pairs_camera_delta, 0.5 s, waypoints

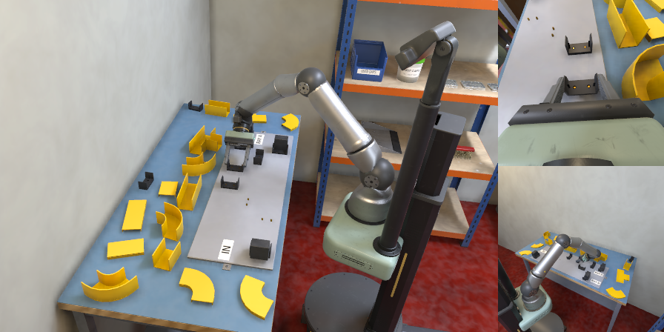R -51 -13 1647, -15 94 -30, -99 -12 12, 62. Base. Camera 980, 3 -82 -58

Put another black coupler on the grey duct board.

position x=+0 y=+0 z=+0 grip=+12 | base forward=+0 left=+0 turn_left=+0.0
